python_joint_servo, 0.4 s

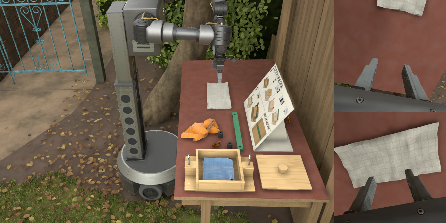R joints 89 8 -111 100 -70 -4 -1, 463 -70 925, 0 0 -100, 2 -100 0, 55. L joints 98 25 -116 113 -67 -1 88, 463 182 973, -1 0 -100, -100 -2 1, 45. Torso joints 827. Base. Camera 359 -1811 1968, -10 80 -59, 99 9 -5
right.servo_j([1.551, 0.147, -1.934, 1.739, -1.214, -0.076, -0.012])
right.gripper.move(0.055)
left.servo_j([1.718, 0.428, -2.021, 1.969, -1.165, -0.018, 1.529])
left.gripper.move(0.045)
torso.move(0.827)
base.move(0.000, 0.000, 0.000)

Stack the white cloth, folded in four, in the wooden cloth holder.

right.servo_j([1.414, 0.119, -2.000, 1.596, -1.127, -0.165, -0.119])
left.servo_j([1.718, 0.429, -2.021, 1.971, -1.165, -0.019, 1.529])
